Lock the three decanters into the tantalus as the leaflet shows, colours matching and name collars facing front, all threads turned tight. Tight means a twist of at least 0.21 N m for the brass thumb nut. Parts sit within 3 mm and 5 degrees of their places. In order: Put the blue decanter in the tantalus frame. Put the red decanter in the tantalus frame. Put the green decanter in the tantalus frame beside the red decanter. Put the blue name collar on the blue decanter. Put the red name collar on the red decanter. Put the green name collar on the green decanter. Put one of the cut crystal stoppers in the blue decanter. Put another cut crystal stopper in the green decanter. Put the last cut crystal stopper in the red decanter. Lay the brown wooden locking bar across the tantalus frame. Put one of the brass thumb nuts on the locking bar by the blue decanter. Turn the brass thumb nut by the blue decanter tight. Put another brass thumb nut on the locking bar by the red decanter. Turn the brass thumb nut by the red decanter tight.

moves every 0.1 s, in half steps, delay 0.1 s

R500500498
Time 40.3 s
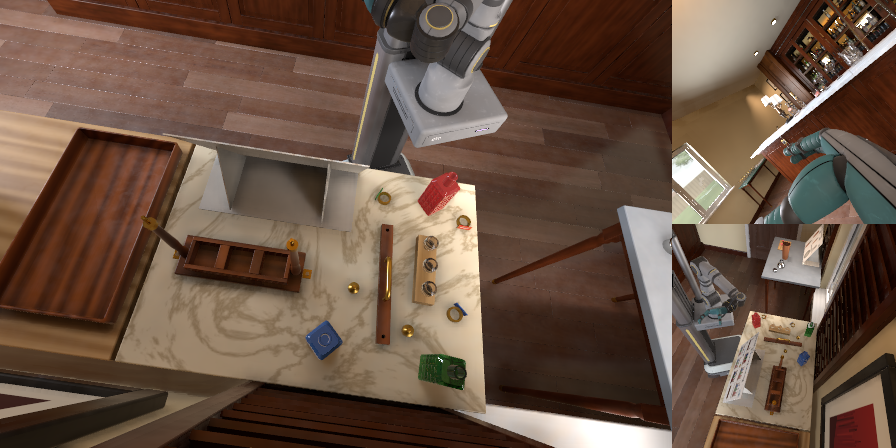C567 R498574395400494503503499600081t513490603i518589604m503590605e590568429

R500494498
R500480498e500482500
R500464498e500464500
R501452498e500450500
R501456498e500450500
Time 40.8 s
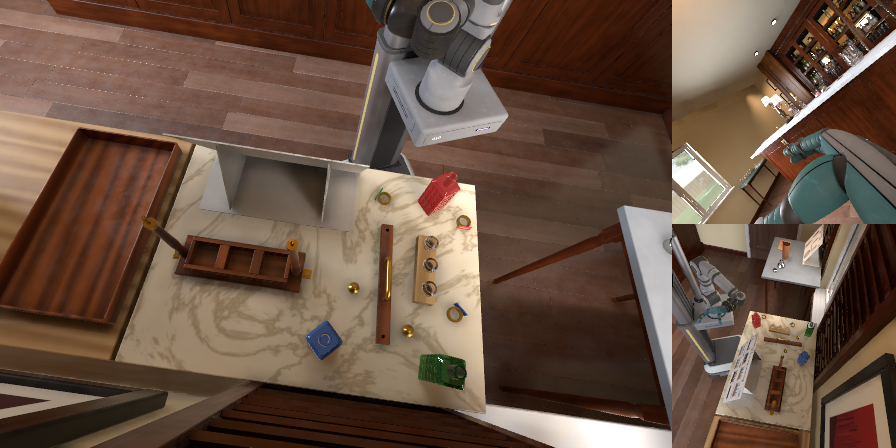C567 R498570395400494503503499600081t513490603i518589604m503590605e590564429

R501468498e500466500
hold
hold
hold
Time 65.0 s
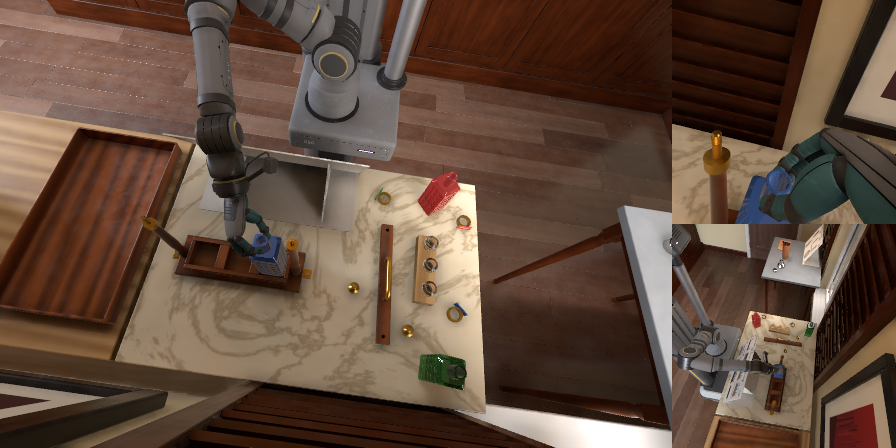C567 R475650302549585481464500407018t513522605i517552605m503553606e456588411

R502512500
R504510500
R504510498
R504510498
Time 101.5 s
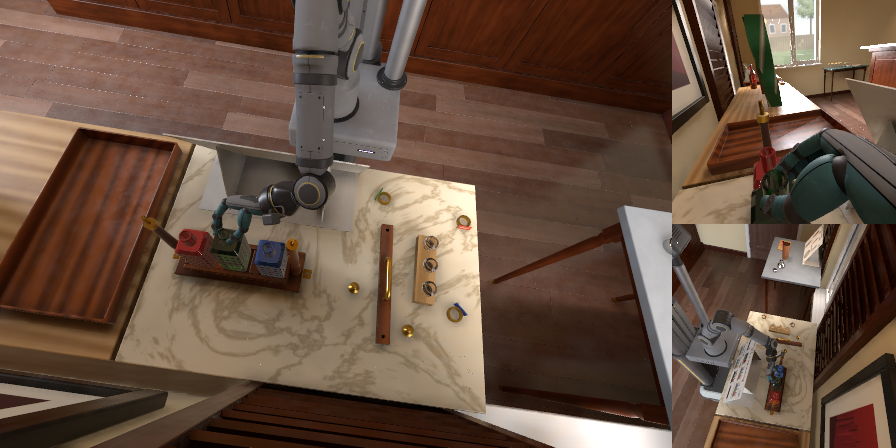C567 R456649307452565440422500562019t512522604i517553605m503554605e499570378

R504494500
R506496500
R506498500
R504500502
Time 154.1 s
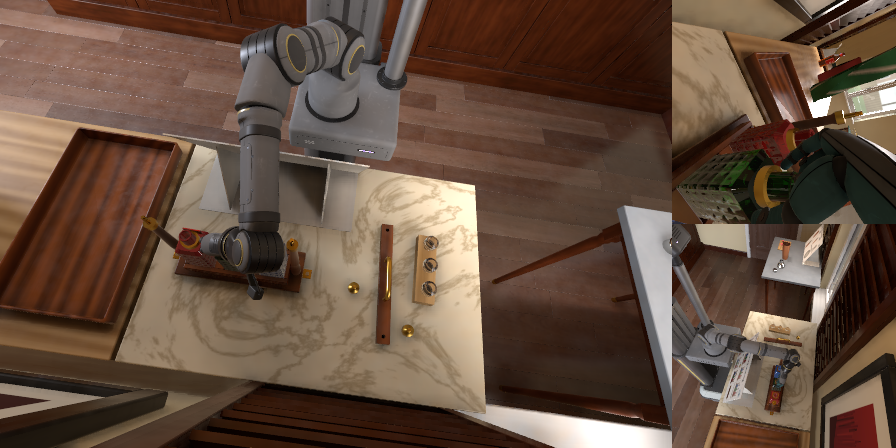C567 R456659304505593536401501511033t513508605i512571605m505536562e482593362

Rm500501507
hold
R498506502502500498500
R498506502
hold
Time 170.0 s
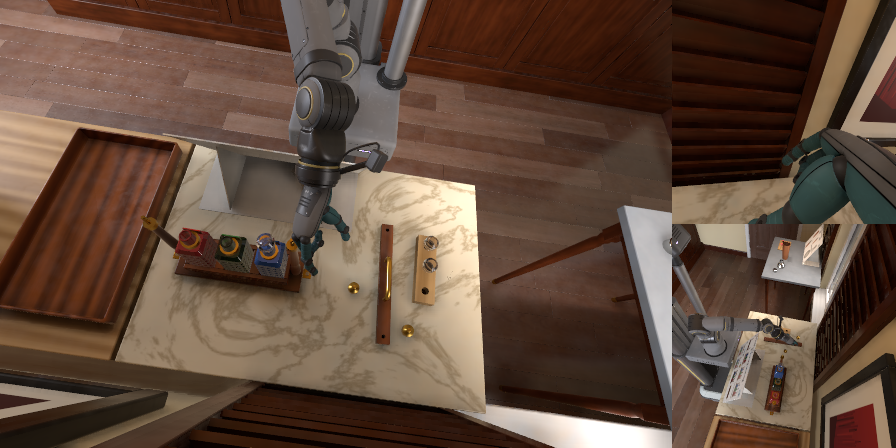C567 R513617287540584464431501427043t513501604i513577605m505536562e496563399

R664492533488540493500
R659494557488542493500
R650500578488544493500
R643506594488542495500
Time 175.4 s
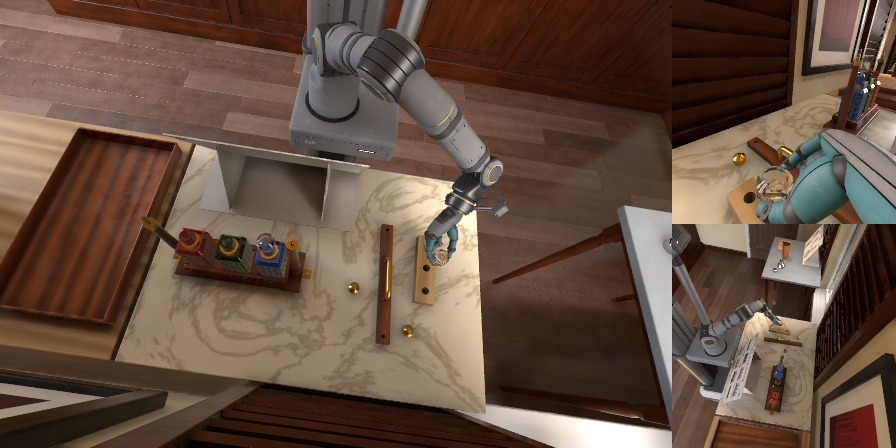C567 R574664305519574436404500471019t513516604i513559605m505538553e526586362

R490332499
R482332501500502500500
R466336502500508500500
R446342501500518500500
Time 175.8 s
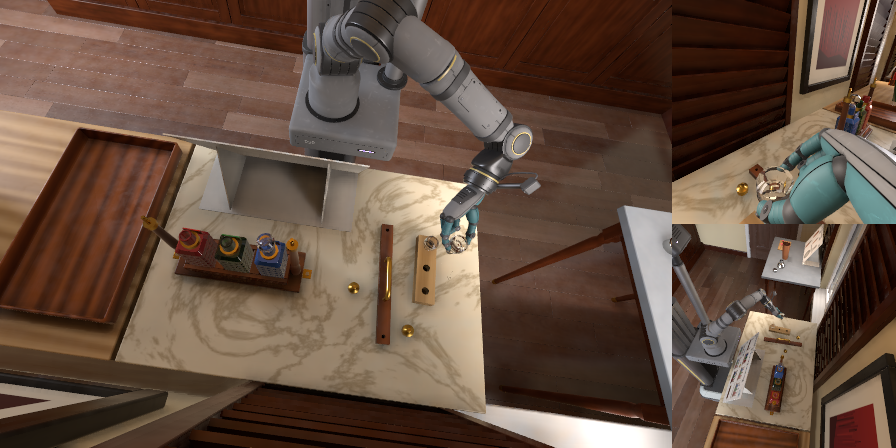C567 R573639305519574436404500472019t513516604i513559605m505538553e521574372

R418364500500530500500
R390386500500540500500e463462556
R366422501500546498500e463468552
R348450502500552498500
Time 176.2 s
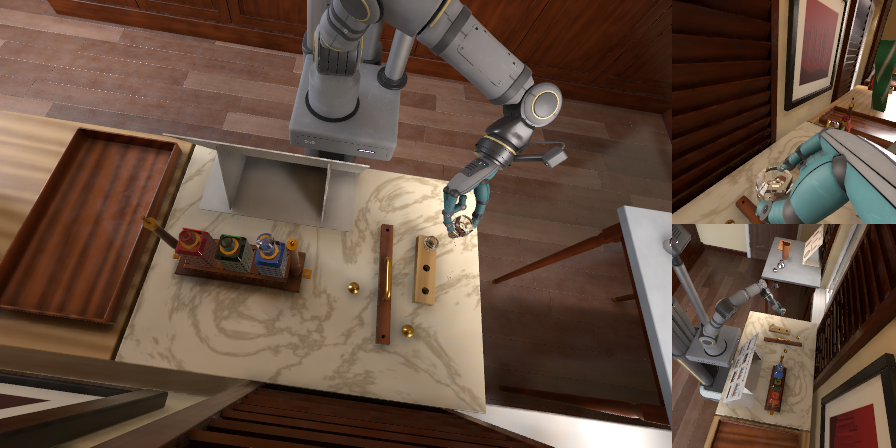C567 R557616305507574433401500490019t513516604i513559605m505538553e515567381

R338474501500556500500
R334488501500558500500
R332496499500558500500
R332500499500558500500
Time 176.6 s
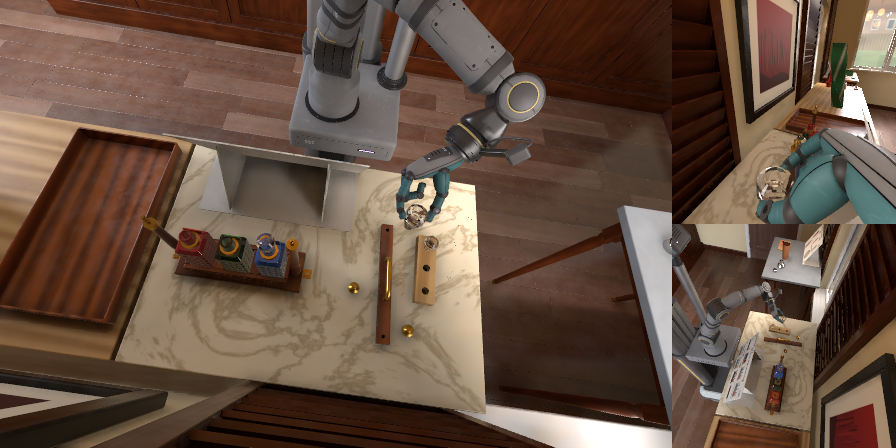C567 R532613305488574434402501519019t513516604i513559605m505538553e511564388

R332500499500556500500
R332500499500554500500
R332500499500550500500
R332500501500546500500
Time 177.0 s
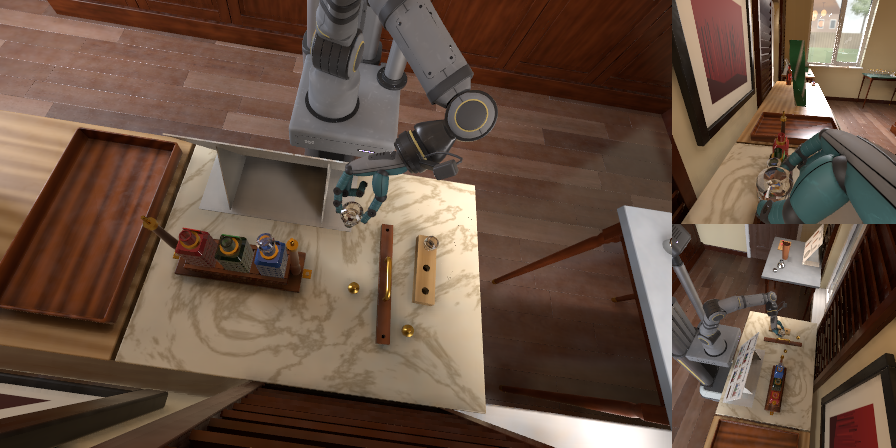C567 R509613305472574439410501543019t513516604i513559605m505538553e507564390

R330502501500534500500
R330504501498524500500
R330512501
R336526501
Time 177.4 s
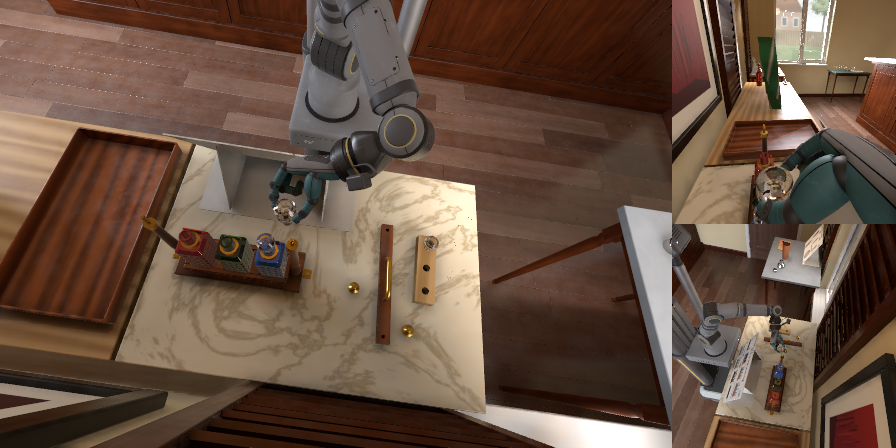C567 R482614305461574445419502559019t513516604i513559605m505538553e503563391

R354556502500502502500
R380588501e455514484
R420614500
R456622500
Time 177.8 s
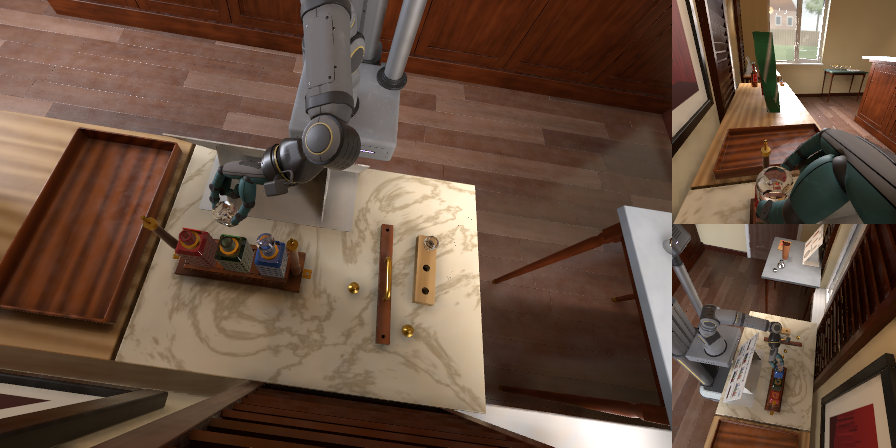C567 R460622305460574446421501561019t513516604i513559605m505538553e497565390

R484608501
R496582500
R500550500
R500526500
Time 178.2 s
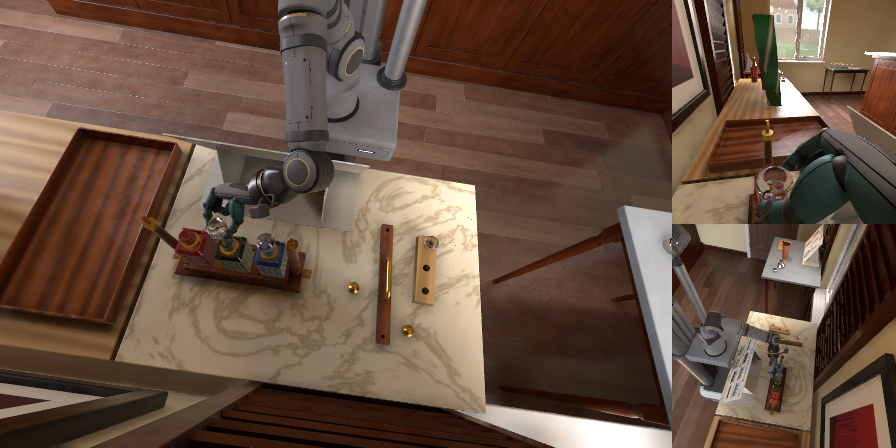C567 R456639305460574446421501561019t513516604i513559605m505538553e493568384

hold
hold
hold
hold
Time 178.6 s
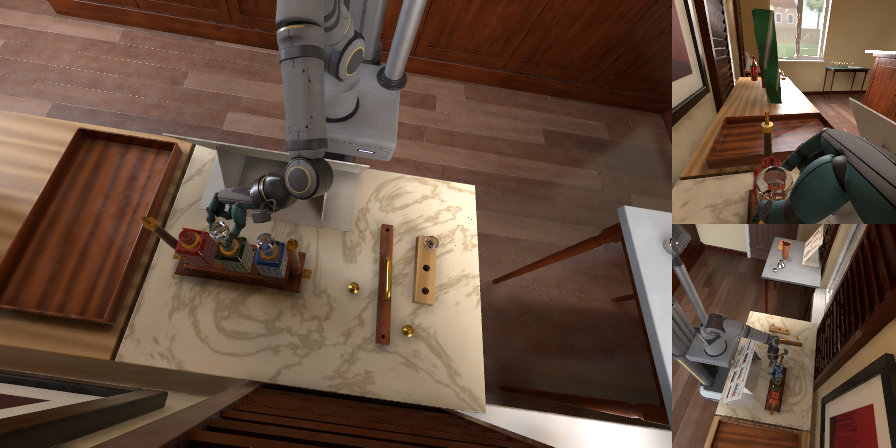C567 R457641305460574446420501561019t513516604i513559605m505538553e493569384

R500500500
R500502500500500498500
R500506500
R500508500
R500510500
R500510500
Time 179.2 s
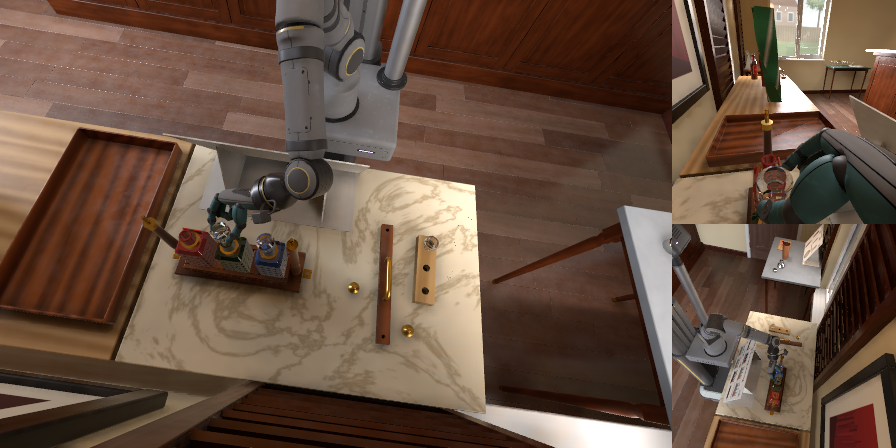C567 R457642305460574446420502561019t513516604i513559605m505538553e492569384

R500512500
R500512500
R500514500
R500514500
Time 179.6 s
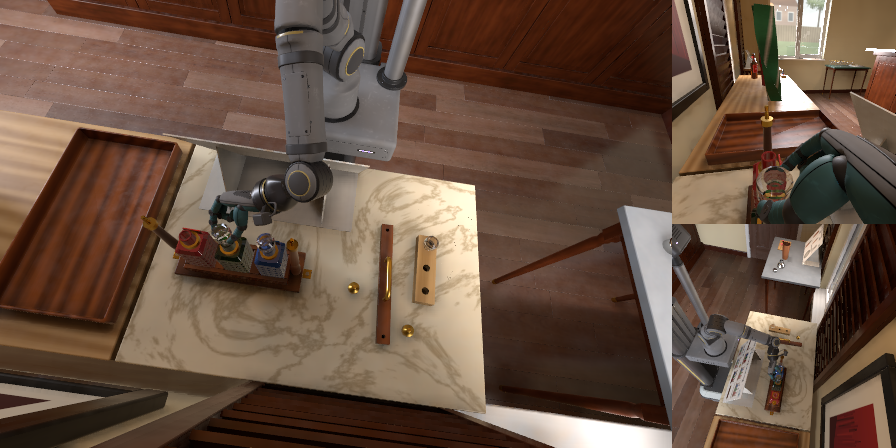C567 R457644306460574446421502561019t513516604i513559605m505538553e492569383

R500514498
R500514498
R500514498
R500514500
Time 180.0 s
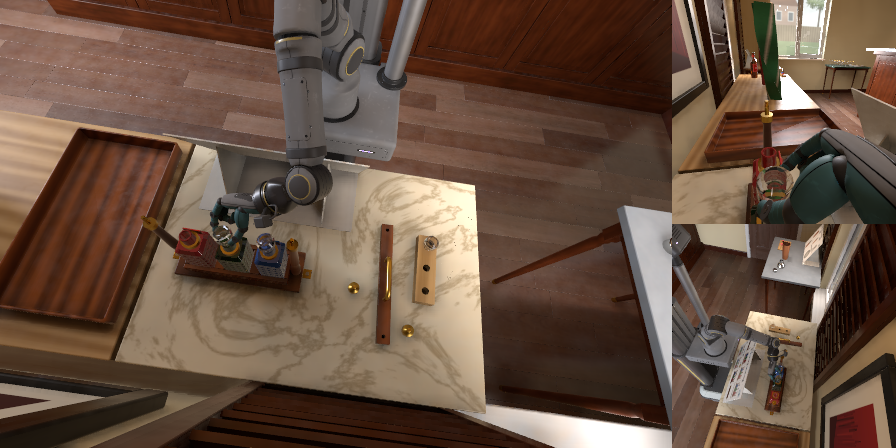C567 R457647305460574446420502561019t513516604i513559605m505538553e491570382

R500512500
hold
hold
hold
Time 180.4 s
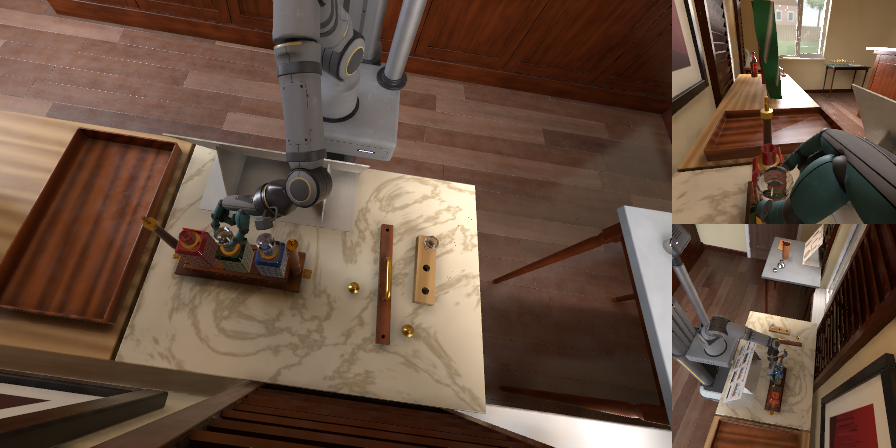C567 R457648305460574446420502561019t513516604i513559605m505538553e491571381

Rt501512498i501487497
Rt500504499i500496499
Rt500499500i500501500
Rt500499500i500501500
Rt500498500i500501500
Rt500498500i500502500
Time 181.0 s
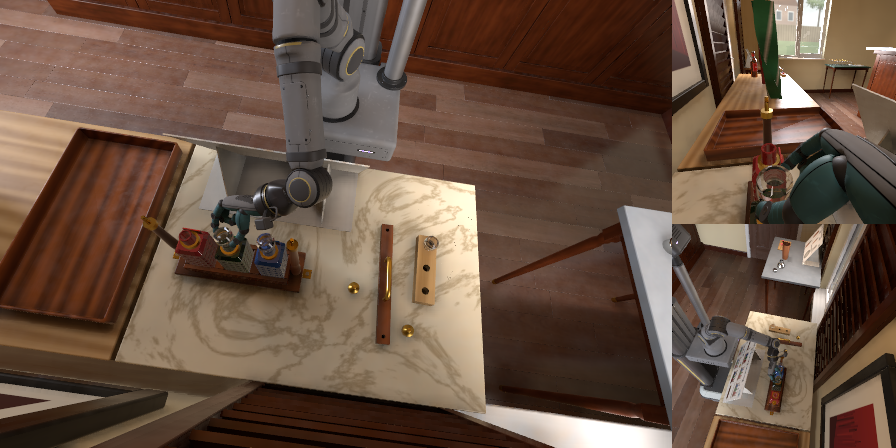C567 R457648305460574446420502561023t513514604i513562605m505538553e491571381

Rt500494500i500506500m500500501
Rt500490500i500513500m500499505
Rt500487500i500516499m500499506
Rt500491500i500510500m500499506
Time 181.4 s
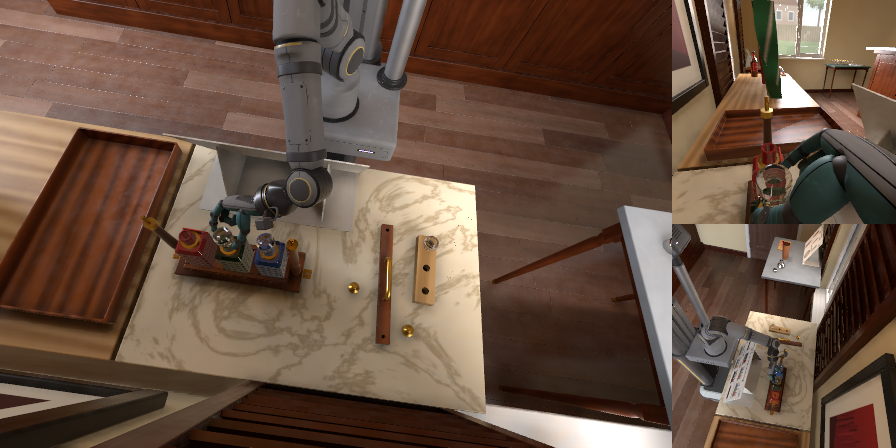C567 R457648305460574446420502561037t513506604i513574605m505537557e491571381

Rm500500504
Rm500500503
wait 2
R500496500
R502486504
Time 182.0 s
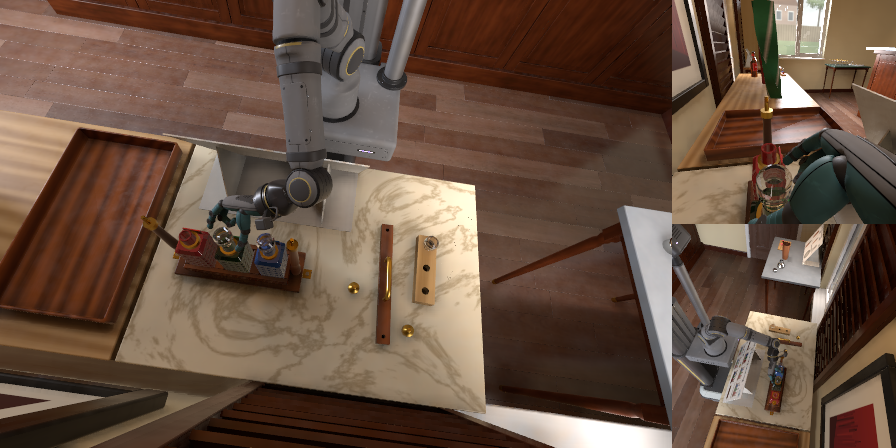C567 R457648305460574446420502561044t513501604i513578605m505536562e491571381

R507470510
R509452516
R517436519
R543426524
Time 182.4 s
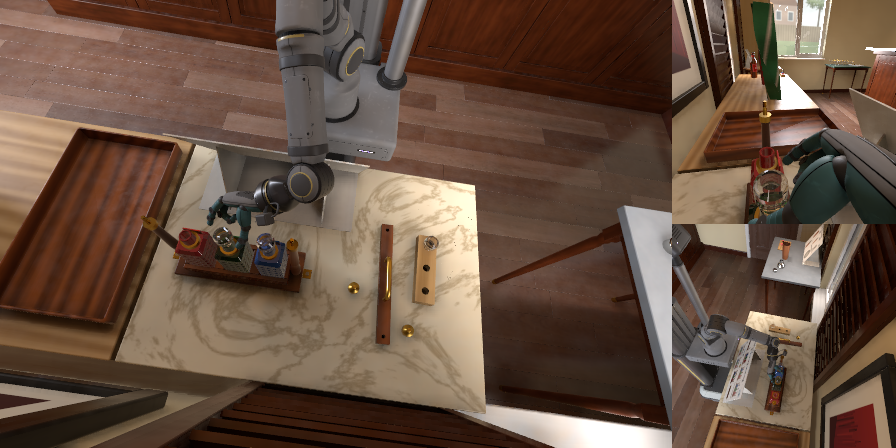C567 R458642307460574446420502561044t513501604i513578605m505536562e494568385

R576424528
R612440532
R640462534
R656480536500498500500
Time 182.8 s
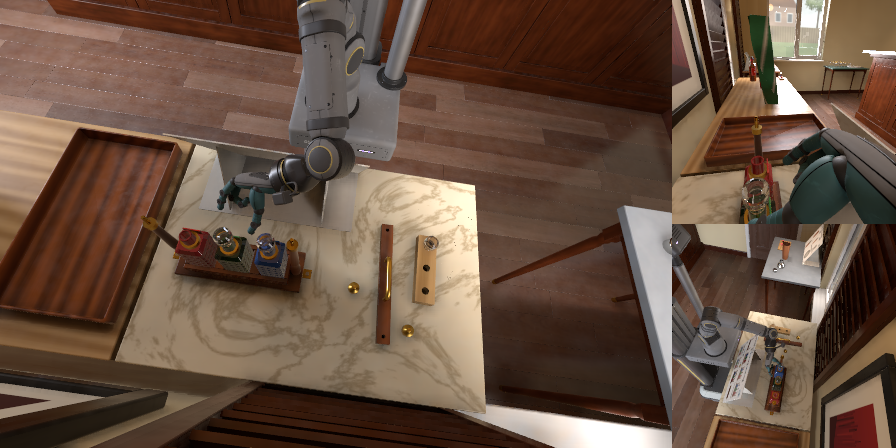C567 R470632311460574445420502560044t513501604i513578605m505536562e502563392

R662492535500494500500
R662498535498480502500
R662502535498466502500
R660502537496452504500
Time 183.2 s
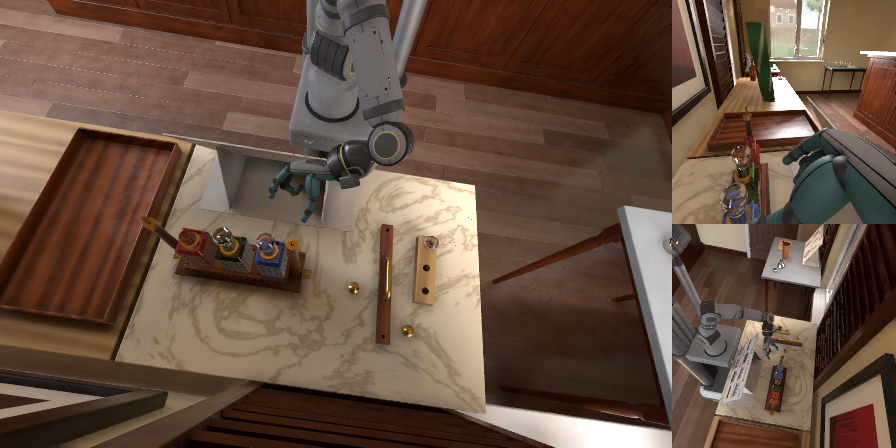C567 R495631316463573443417502556044t513501604i513578605m505536562e508562394

R660502537494444504500
R658502537492438502500
R658502535492434502500
R656502536492432502500
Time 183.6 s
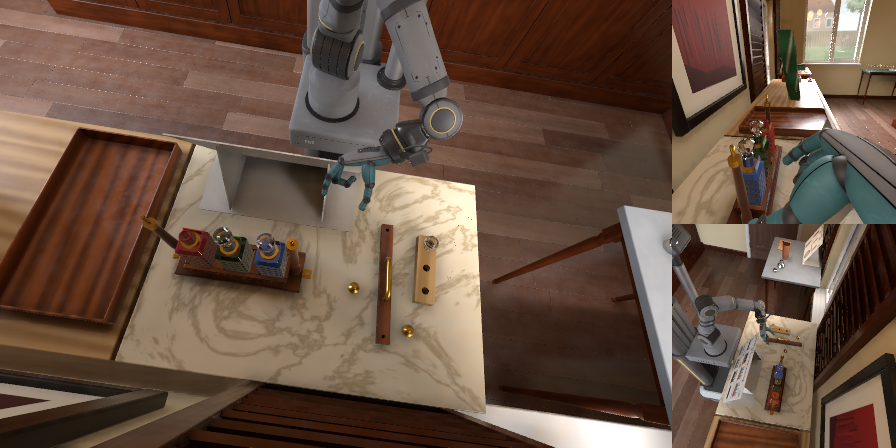C567 R524631322483570430403501525044t513501604i513578605m505536562e514561402

R656502536492432502500
R656508534490434501500
R656516532492438498500e501510448
R652536528494448498500e504526392
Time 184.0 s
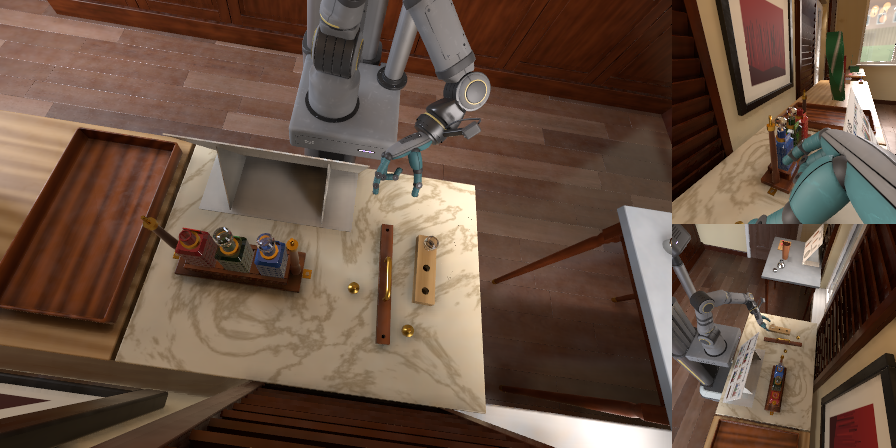C567 R546631327505567426400500494044t513501604i513578605m505536562e516561402

R641560522496458498500
R617594514496474498500
R588626505
R554650497498494498500
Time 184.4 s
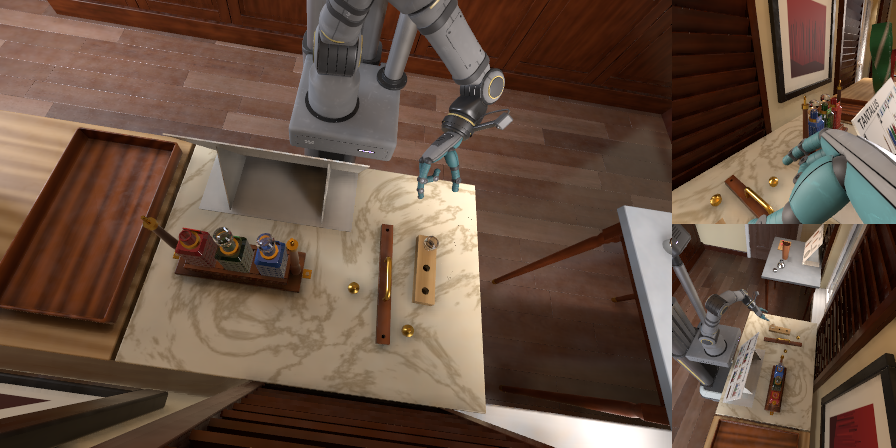C567 R570643330521565427404500472044t513501604i513578605m505536562e521569380

R530660492
R513654489
R505636488
R503604482e538576454
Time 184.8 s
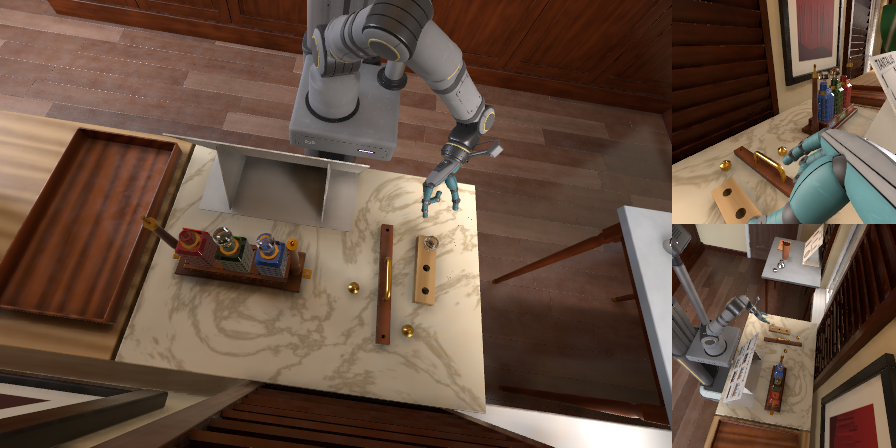C567 R574667329522564427404500471044t513501604i513578605m505536562e533584366

R503572478
R501542482
hold
hold
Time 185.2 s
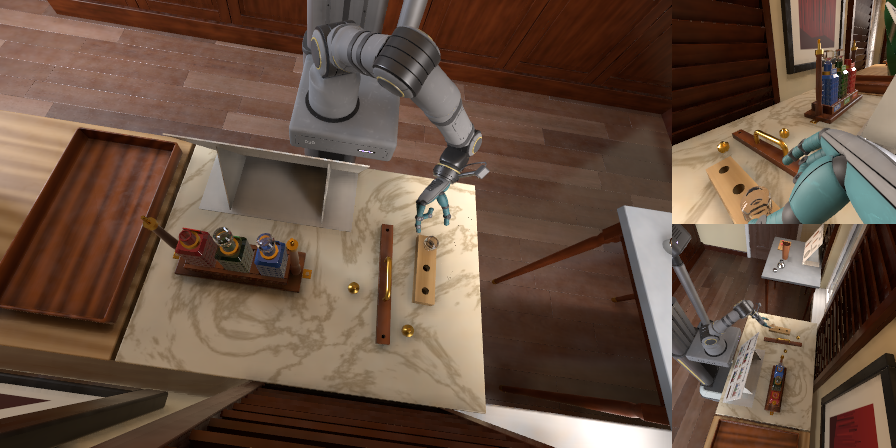C567 R575677326522564427404500471044t513501604i513578605m505536562e536592362

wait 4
R496498498
hold
hold
hold
R501512490t500504500i500498500
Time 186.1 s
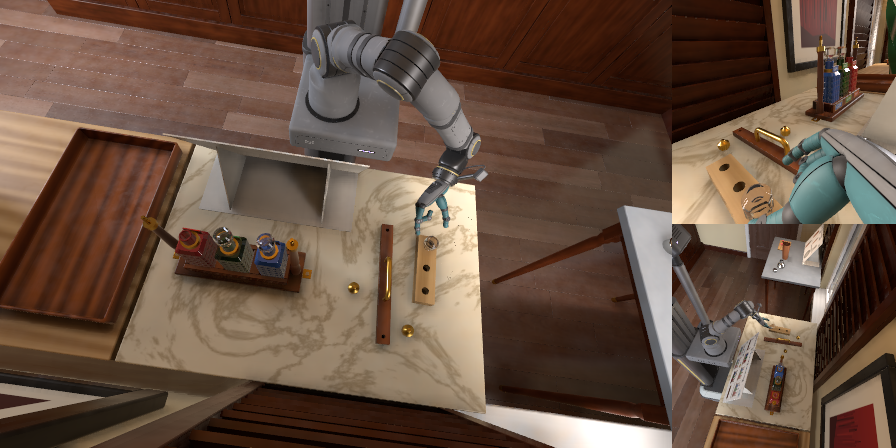C567 R575677326522564427404500471044t513501604i513578605m505536562e536592362

R503526482t500506500i500496500
R506538472500500502500i500496500
R508544469t500505500i500496500
R506538470t500505500i500496500
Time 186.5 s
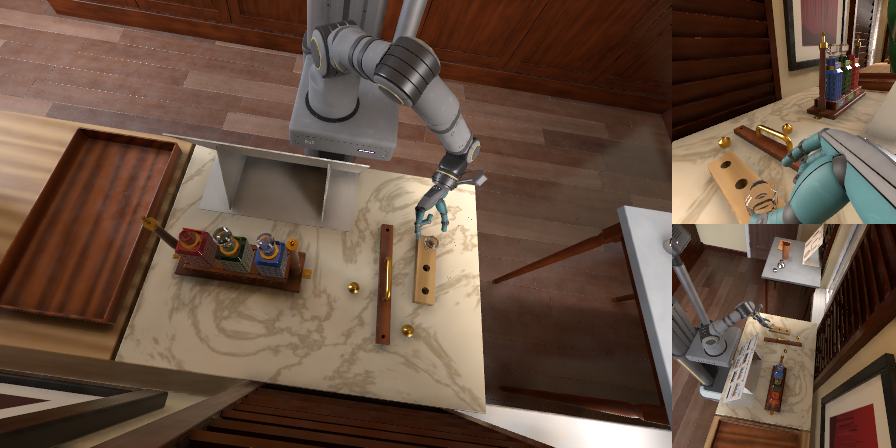C567 R576681323522564427404500471036t513506604i513574605m505536562e538596360

R505530478i500496500
R501518486t500504500i500496500
Rt500504500i500495500
Rt500504500i500495500
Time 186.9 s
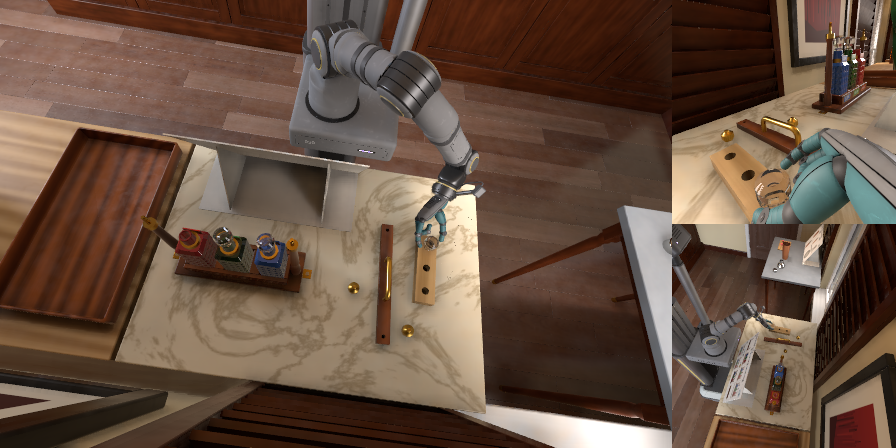C567 R576685320522564427404499471029t513511604i513569605m505536562e539599359

Rt500504500i500495500
Rt500504500i500495500
Rt500504500i500495500
Ri500494500
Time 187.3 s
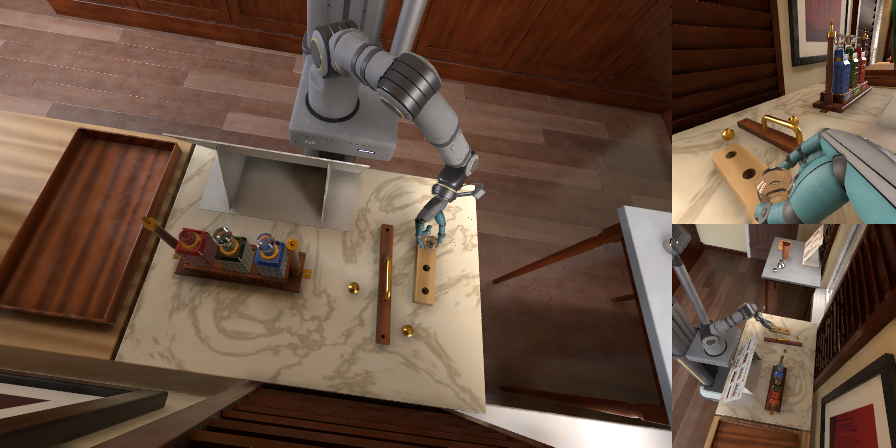C567 R576686320522564427404499471022t513515604i513563606m505536562e539599359

Rt500499500i500494500
Rt500504500i500494499
Rt500512498i501489497m500500498
R498488500t501518496i502485496m500500497
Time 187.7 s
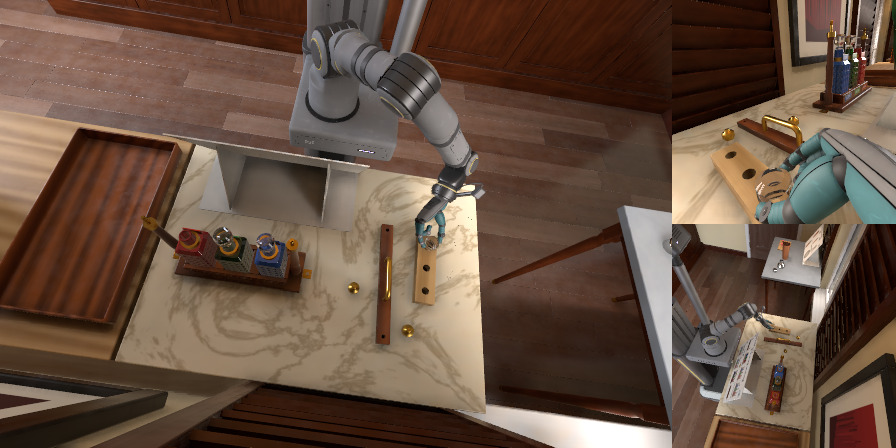C567 R576686320522564427404499471019t513516604i513559605m505536561e539599359

R498478500i502486496
R498462498t501518496i502484496m500500497
R498456500
R500462498m500500497
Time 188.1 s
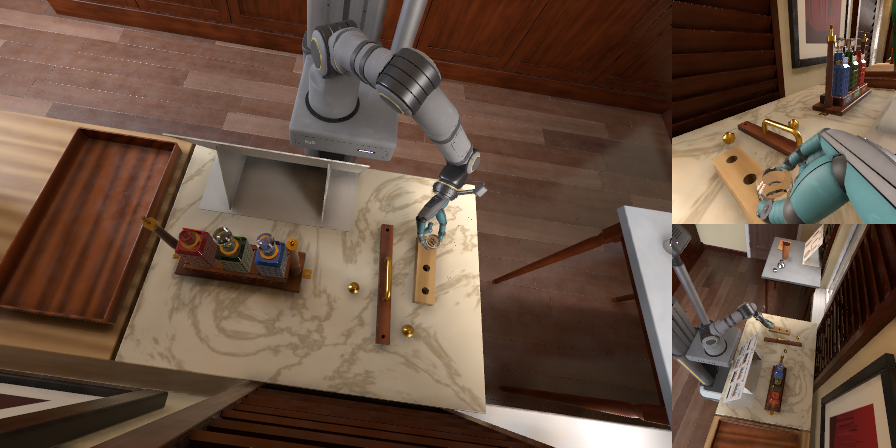C567 R577680320522564427404500471018t512517604i512560605m505536558e538596360

R498478500
hold
Rt502517496m500500498
hold
hold
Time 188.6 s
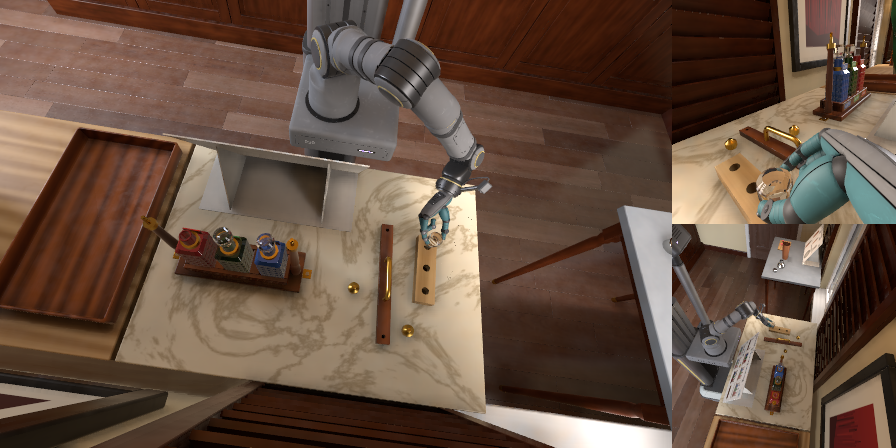C567 R577679320522564427404499471018t512517604i512560605m505536555e537594361

R498472500m500501498
R498444500
R498404500
R496374498
R492352498
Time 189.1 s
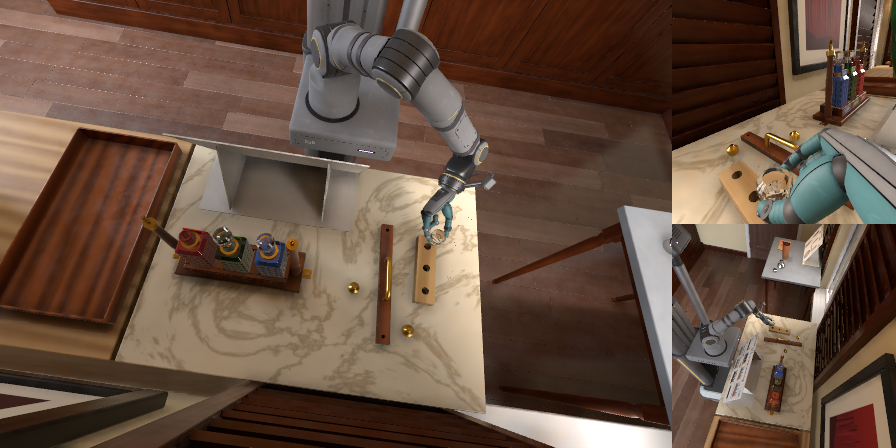C567 R577670320522564427404500471019t513517604i512560605m505537553e533587364

R486340499e437410564
R468340498
R446346495500502500500
R413368493500512500500
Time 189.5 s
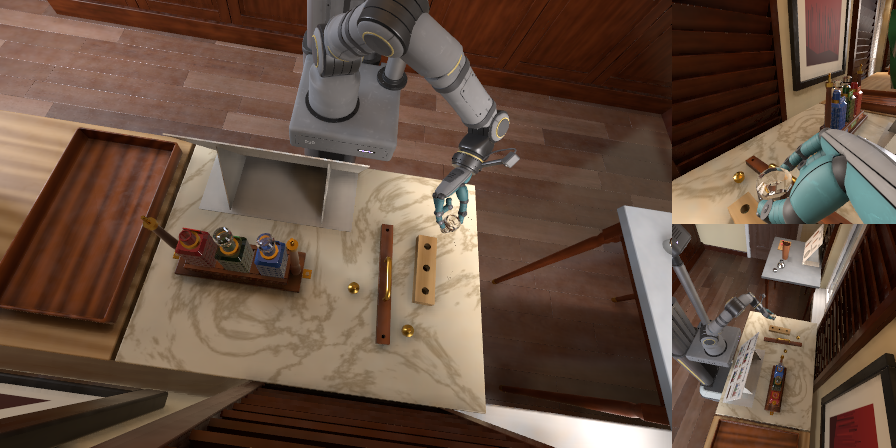C567 R574646319522565427404500471019t513517604i512560605m505537553e523572376

R385392492500524500500
R363424489500538500500
R349450488500550500500
R341472487500560500500
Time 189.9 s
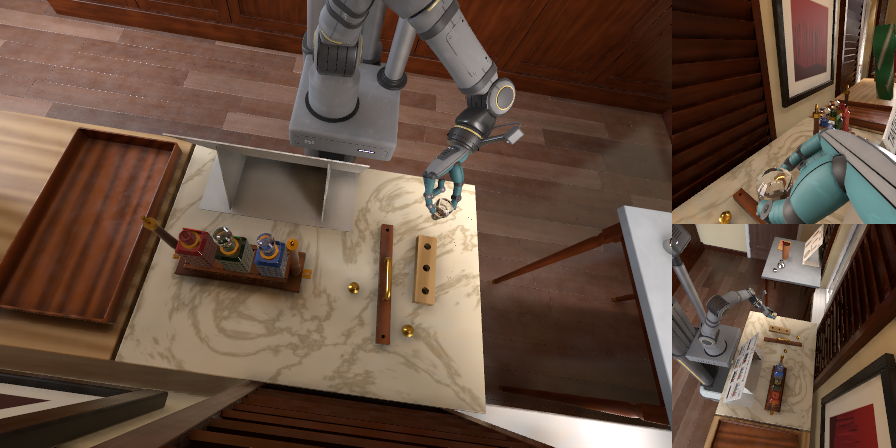C567 R554628318511564424401500486019t513517604i512560605m505537553e515563393

R337486485500566500500
R335494485500572498500
R337498483500574498500
R337500483500576498500
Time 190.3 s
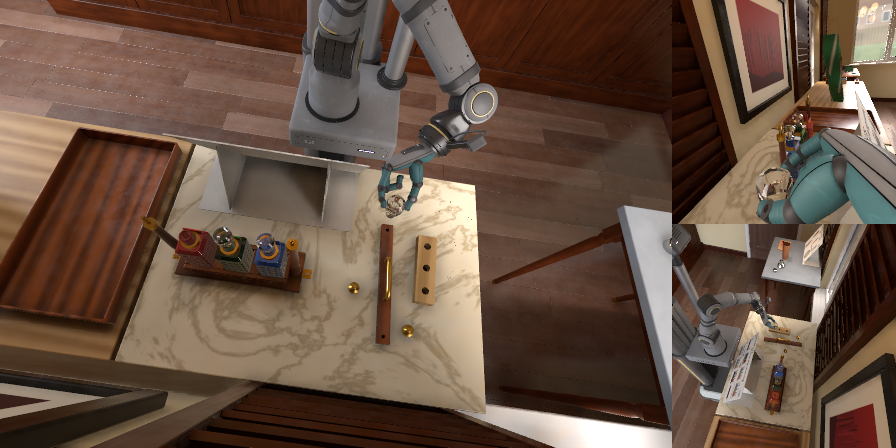C567 R528627315484564425403501522019t513517604i512560605m505537553e513562395

R335502483500574500500
R335500483500572500500
R335500483500568500500e457520450
R335500483500564500500
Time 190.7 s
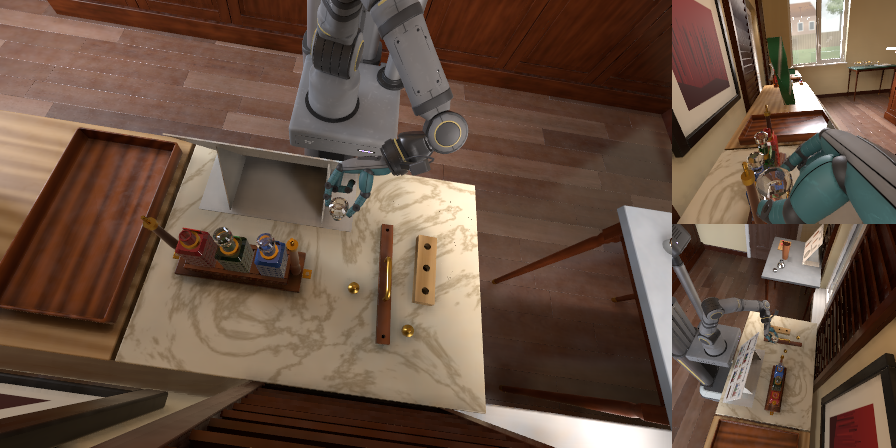C567 R502627313457565437418502558019t513517604i512560605m505537553e508564389

R333500483498556500500
R331500483498544502500
R331500485500530502500
R331502485
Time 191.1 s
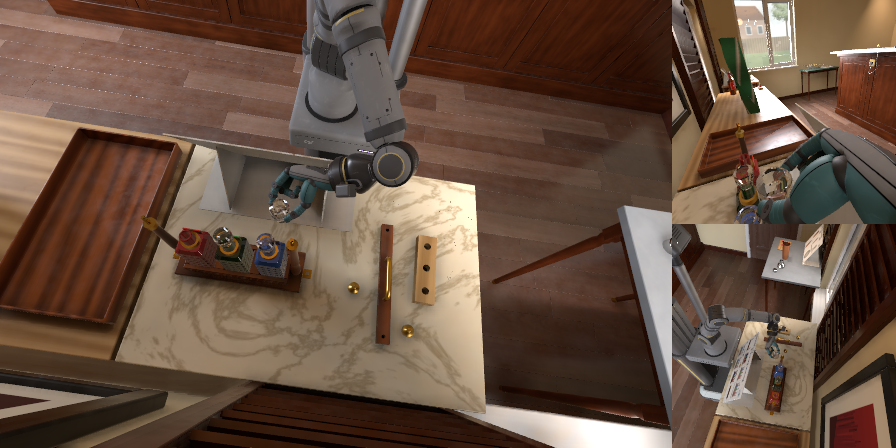C567 R479627311443565450435502576019t513517604i512560605m505537553e501567383

R331504487
R331510487
R337518489
R361540490
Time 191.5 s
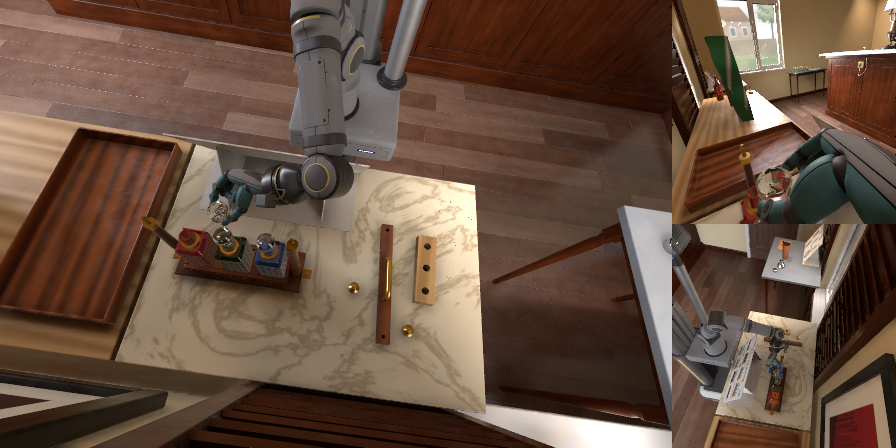C567 R449628309440565453439501580019t513517604i512560605m505537553e494569383

R395560492498498500500
R436568494
R470564496e471524480
R488544499
